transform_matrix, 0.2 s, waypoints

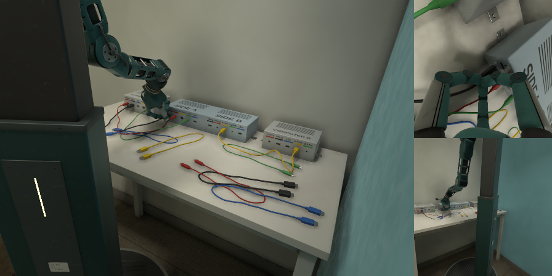R 452 -188 33, 39 -30 -87, -10 -95 28, 0, tips 0 -10 137, 4 2 133, -9 5 137. Base. Camera -635 -320 454, 90 -5 -43, -3 -100 5
matrix: 0.917 -0.095 0.387 0.452 0.027 -0.954 -0.299 -0.188 0.397 0.285 -0.872 0.033; gripper: 0.000; thumb: 0.000 -0.010 0.137; index: 0.004 0.002 0.133; middle: -0.009 0.005 0.137
base: 0.000 0.000 0.000

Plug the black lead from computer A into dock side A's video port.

matrix: 0.912 -0.101 0.398 0.469 0.030 -0.950 -0.311 -0.201 0.409 0.296 -0.863 0.037; gripper: 0.005; thumb: 0.000 0.007 0.123; index: -0.010 -0.006 0.119; middle: 0.012 -0.007 0.116
